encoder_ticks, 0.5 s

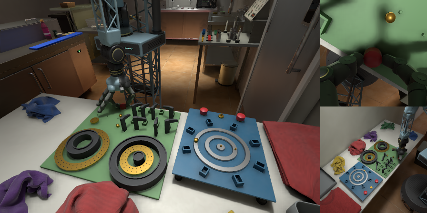R joints -38 39 -3 141 52 0 26, 384 220 38, 1 -2 -100, 75 -66 3, 31, tips 0 -30 176, 30 118 163, 0 24 178, -30 120 161. Torso joints 574. Camera 889 744 533, -70 -39 -60, -47 88 -3
1618,2491,2017,3651,2635,2051,2340,31,0,-30,176,30,118,163,0,24,178,-30,120,161,574

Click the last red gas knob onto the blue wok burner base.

1531,2448,1930,3658,2618,2114,2377,16,0,-21,174,30,103,173,0,12,175,-30,105,171,574
